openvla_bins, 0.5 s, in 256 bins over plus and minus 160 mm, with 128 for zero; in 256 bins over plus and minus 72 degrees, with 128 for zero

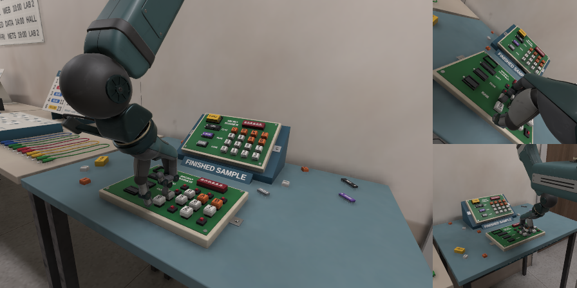R -116 99 420, -7 95 30, 49 -23 84, 18, tips 15 23 124, 16 68 124, 7 44 74. Base. Camera 272, 5 -96 -29

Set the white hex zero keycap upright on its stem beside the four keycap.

124 120 119 127 132 135 71 128 128 128 128 128 128 128 128 128 128 128 128
